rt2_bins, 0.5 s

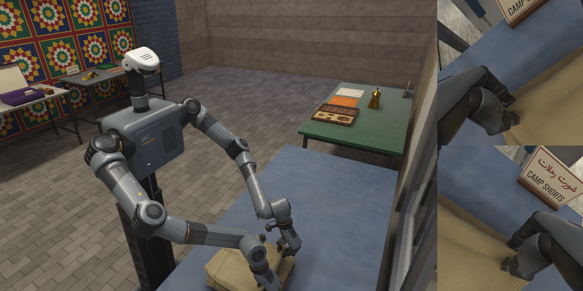R 631 -45 98, -34 5 -94, 94 5 -34, 4, tips 15 30 124, 24 50 125, 6 53 125, -13 49 122. L 621 137 95, -32 -6 -95, -94 -5 32, 3, tips 15 -31 124, 24 -50 125, 6 -51 125, -13 -49 122. Base. Camera 915 -631 1071, -54 69 -49, 80 59 -5

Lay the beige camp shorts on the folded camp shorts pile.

0 138 129 119 127 126 128 254 128 128 128 128 128 128 128 128 128 128 128 128 138 129 119 128 127 129 255 128 128 128 128 128 128 128 128 128 128 128 128 128 128 128
